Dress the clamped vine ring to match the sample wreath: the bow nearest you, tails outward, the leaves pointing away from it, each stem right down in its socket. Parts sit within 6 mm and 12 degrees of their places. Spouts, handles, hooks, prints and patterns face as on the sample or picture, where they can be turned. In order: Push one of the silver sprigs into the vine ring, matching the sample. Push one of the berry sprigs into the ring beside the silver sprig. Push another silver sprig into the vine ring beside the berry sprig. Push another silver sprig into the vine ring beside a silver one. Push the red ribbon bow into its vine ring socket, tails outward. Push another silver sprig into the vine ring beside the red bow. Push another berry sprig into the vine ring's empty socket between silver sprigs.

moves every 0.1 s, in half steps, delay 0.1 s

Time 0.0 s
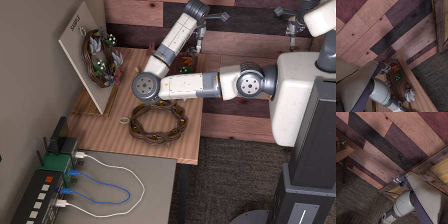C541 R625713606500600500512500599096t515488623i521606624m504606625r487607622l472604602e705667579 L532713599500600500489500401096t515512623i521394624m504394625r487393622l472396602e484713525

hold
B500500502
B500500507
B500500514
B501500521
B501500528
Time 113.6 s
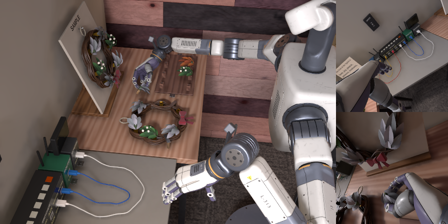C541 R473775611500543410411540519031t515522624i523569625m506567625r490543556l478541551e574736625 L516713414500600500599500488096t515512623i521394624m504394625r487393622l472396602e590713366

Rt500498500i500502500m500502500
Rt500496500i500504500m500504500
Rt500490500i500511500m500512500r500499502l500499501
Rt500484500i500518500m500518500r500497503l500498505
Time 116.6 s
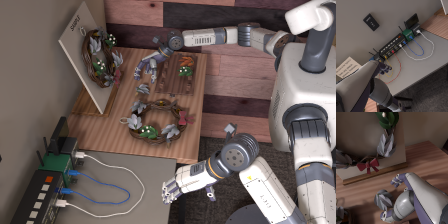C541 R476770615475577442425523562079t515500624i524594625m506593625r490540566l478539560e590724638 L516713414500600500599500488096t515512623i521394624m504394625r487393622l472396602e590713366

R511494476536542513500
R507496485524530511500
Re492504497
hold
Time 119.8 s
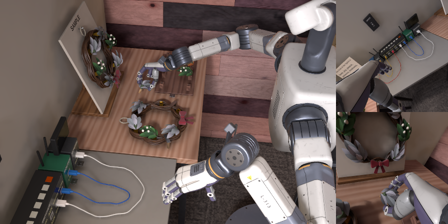C541 R477769604463589475426487566046t515516624i523576626m506577625r491541558l479540552e589726637 L516713414500600500599500488096t515512623i521394624m504394625r487393622l472396602e590713366

R548474449535434497500
R549478447532432495500
R549484447531432494500
R549484447526430493500r500502499l500501500
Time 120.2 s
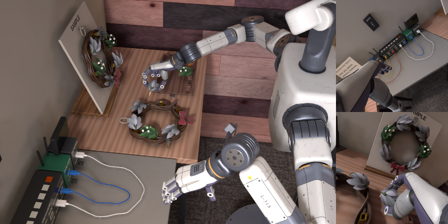C541 R487764595473595483406478525045t515516624i524576625m506576625r490542556l478541551e594718641 L516713414500600500599500488096t515512623i521394624m504394625r487393622l472396602e590713366

R549486447525430491500
R551486448523430490500
R549488447524428489500
R551492446521428486500e486484502
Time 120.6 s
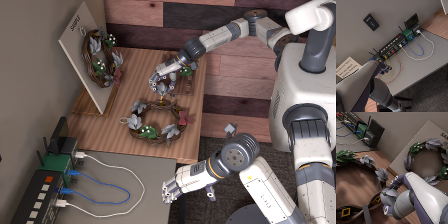C541 R496761586484598490404482479045t515516624i524576625m506576625r490543556l478542551e596713642 L516713414500600500599500488096t515512623i521394624m504394625r487393622l472396602e590713366

R551494446518426486500e475490496
R547502450514434486500e475498496
R541512458510448487500e475504493
R528516471507468491500
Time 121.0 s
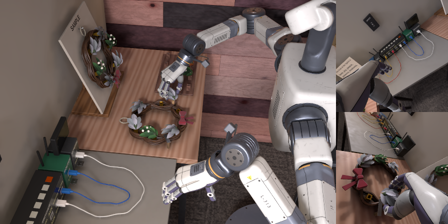C541 R506760576495600498422495437045t515516624i524576625m506576625r490543556l478542551e593711642 L516713414500600500599500488096t515512623i521394624m504394625r487393622l472396602e590713366

R514510486504484495500
hold
hold
R500500500
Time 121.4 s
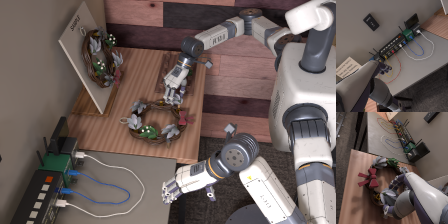C541 R510762572499600501433500426045t515516624i524576625m506576625r490543556l478542551e590712641 L516713414500600500599500488096t515512623i521394624m504394625r487393622l472396602e590713366

Rt501514498i499494499m500494498r500500501
R500504500499502502500t502527494i499487497m500488496r500499502l501499501
R498510499t503539488i498481496m500482494r500499501
R498514499
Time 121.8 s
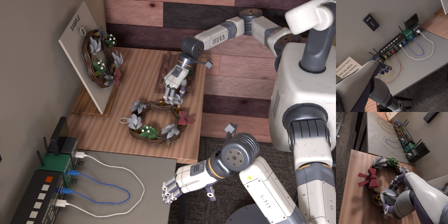C541 R510763572499600500432499426043t516518624i523575625m506576625r490543557l478542552e590712641 L516713414500600500599500488096t515512623i521394624m504394625r487393622l472396602e590713366

R498514499t503539486i498478494m499479493r500501499l500500499
R500512500499502502500i498478494
R501512498t503537487l500501499
R504512498500502500500
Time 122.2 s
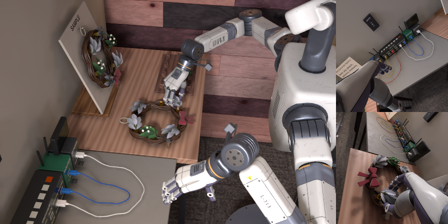C541 R510765572498600500432498427037t516521624i523573625m506573624r490543556l478541551e590712641 L516713414500600500599500488096t515512623i521394624m504394625r487393622l472396602e590713366

R504514498500502500500
R504514498
R507518498498502499500
R507520498500504497500
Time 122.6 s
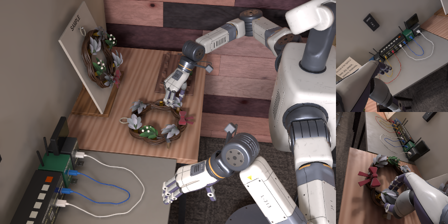C541 R510766572497600499431498428037t514521624i523572625m506573624r490543556l478542551e591713641 L516713414500600500599500488096t515512623i521394624m504394625r487393622l472396602e590713366

R508524496
R509526495
R511530496500502497500
R511532496
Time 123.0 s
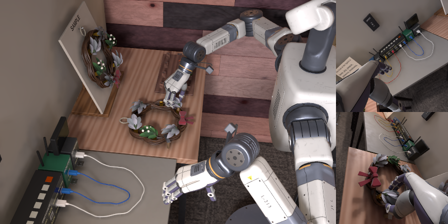C541 R510767572497600499429497429036t511521624i523572624m506573624r490543556l478542551e591713641 L516713414500600500599500488096t515512623i521394624m504394625r487393622l472396602e590713366

R512534494501502496500
R512536494
R512540494501500496500
R511542496
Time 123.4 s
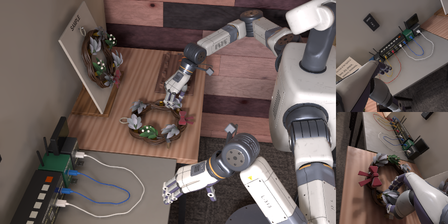C541 R510769572496600500428497430036t509522623i523571624m506574624r490543556l478542551e592713641 L516713414500600500599500488096t515512623i521394624m504394625r487393622l472396602e590713366

R512542494
R511540496
R512542494
R514542496499500494500
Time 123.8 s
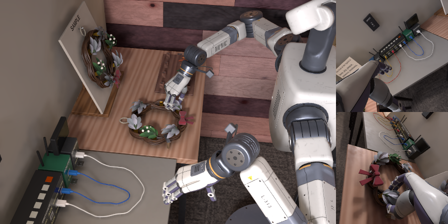C541 R510771572496600500428497431036t508522623i523571624m506574624r490543556l478542551e592714641 L516713414500600500599500488096t515512623i521394624m504394625r487393622l472396602e590713366

R514542496
R514540496499502494500
hold
hold
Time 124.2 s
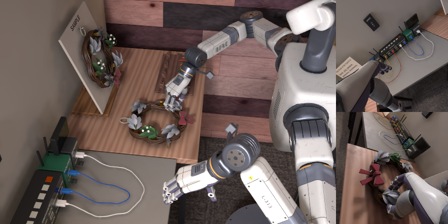C541 R511772572495600500427496431036t507522623i523571624m505574624r490543556l478542551e592715641 L516713413500600500599500488096t515512623i521394624m504394625r487393622l472396602e590713366

R512536497t510535488i499483496m500482495
R507516498t505518496i500492498m500491498
R500496500t500499500i500501500m500499500
R498494499499498494500t500497500i500502500m500502500
R500494500t500496500i500504500m500503500
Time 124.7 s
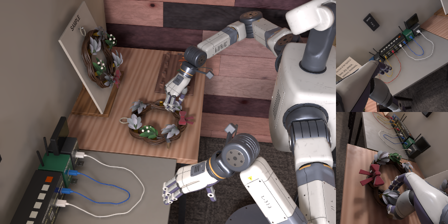C541 R511772571497600500427498431038t507521623i523572624m506575624r490543556l478542551e591715641 L516713413500600500599500488096t515512623i521394624m504394625r487393622l472396602e590713366

Rt503488500i500512500m500511500r500498502l500499502
Rt507478500i500523500m500523500r500499503l500499503
Rt507482501i500517501m501519501r500498507l501498506
Rt505492501i500508501m501507501r500500504l500499504
